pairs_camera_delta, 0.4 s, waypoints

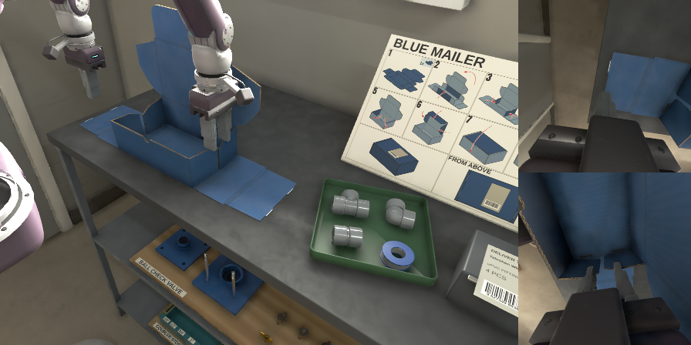R -89 -72 764, -2 78 63, 58 -50 65, 34. L -437 -212 948, -4 79 61, 82 37 -43, 0. Base. Camera 505, 4 -79 -62

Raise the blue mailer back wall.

R: position x=-2 y=+13 z=+8 rotation rx=-1.0 ry=-0.5 rz=+0.7 grip=+2 | L: position x=-11 y=+13 z=+23 rotation rx=+0.4 ry=-0.1 rz=+0.3 | base forward=+0 left=+0 turn_left=+0.0
